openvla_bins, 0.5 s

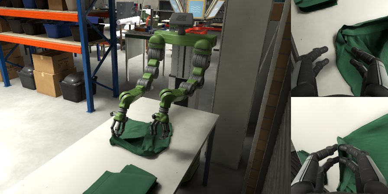R -196 251 1576, -26 96 -7, 42 18 89, 0, tips 19 -8 144, 18 5 143, -18 4 142, -18 -5 142. L 80 240 1483, -20 97 13, -67 -23 71, 59, tips 18 37 147, 18 -37 147, -18 -37 146, -18 38 146. Base. Camera 1702, 1 -91 -41

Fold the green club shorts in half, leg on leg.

128 128 128 128 128 128 0 128 128 128 128 128 128 128 128 128 128 128 128 118 130 136 136 103 116 73 128 119 127 128 142 126 128 141 126 128 115 126 128 128 128
